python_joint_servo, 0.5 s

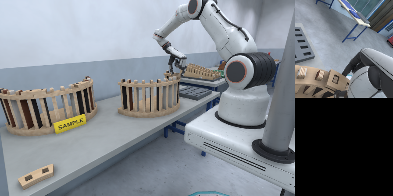R joints 22 40 68 -68 118 91, 570 -326 219, 0 2 -100, -86 -50 -1, 28, tips 21 32 177, 22 98 178, 9 64 89, -14 61 80, -31 59 72. Torso joints 531. Base. Camera -71 610 402, 68 -66 -31, -70 -71 -2
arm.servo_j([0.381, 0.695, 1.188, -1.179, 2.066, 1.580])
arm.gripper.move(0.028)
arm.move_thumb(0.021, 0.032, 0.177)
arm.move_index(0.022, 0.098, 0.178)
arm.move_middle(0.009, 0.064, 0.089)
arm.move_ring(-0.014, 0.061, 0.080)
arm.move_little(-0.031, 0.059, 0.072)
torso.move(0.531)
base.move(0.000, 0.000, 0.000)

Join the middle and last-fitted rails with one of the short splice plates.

arm.servo_j([0.381, 0.701, 1.197, -1.167, 2.046, 1.598])
arm.gripper.move(0.013)
arm.move_thumb(0.022, 0.045, 0.175)
arm.move_index(0.023, 0.085, 0.175)
arm.move_little(-0.030, 0.059, 0.073)
